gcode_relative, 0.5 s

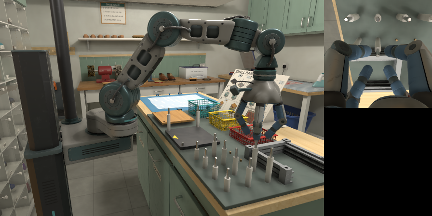R 443 -445 148, 0 0 -100, 80 60 0, 40, tips 0 -30 158, 30 0 157, 0 30 158, -29 0 157. Base. Camera -86 -868 391, 42 87 -26, 90 -43 -1

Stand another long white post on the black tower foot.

G91 G1 X-0.1 Y-0.5 Z-15.0 A0.0 B0.0 C0.0 S30.3
M100 (thumb) 0.0 4.9 0.0
M100 (index) -4.6 0.0 0.1
M100 (middle) 0.0 -6.8 0.4
M100 (ring) 5.1 0.0 0.0
